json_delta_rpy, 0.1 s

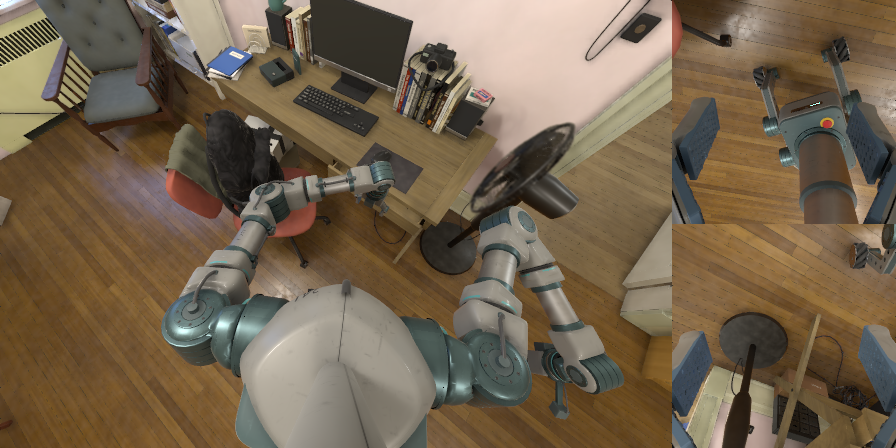R 45 -519 273, 0 0 -100, 0 100 0, 96. L 479 -62 267, 7 2 -100, -39 -92 -5, 85. Base. Camera 51 4 1064, 39 6 -92, 14 -99 0

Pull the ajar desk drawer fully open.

{"left": {"position": {"x": 4.8, "y": -1.6, "z": 1.7}, "rotation": {"roll": 0.4, "pitch": -0.6, "yaw": -3.7}, "grip": 0.85}}
